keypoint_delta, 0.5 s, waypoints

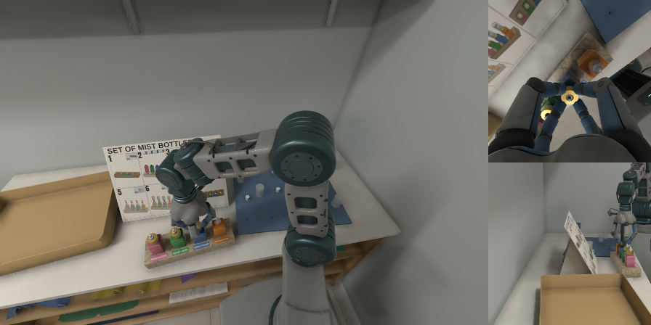R -155 591 318, 1 100 0, 22 0 -98, 24, tips 0 -21 156, 22 0 156, 0 22 157, -21 0 156. Base. Camera 718, 0 70 72, 100 0 0

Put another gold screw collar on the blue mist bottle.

R500505501532500473467500522t500511495i481501489m501479489r518501491 B500500500
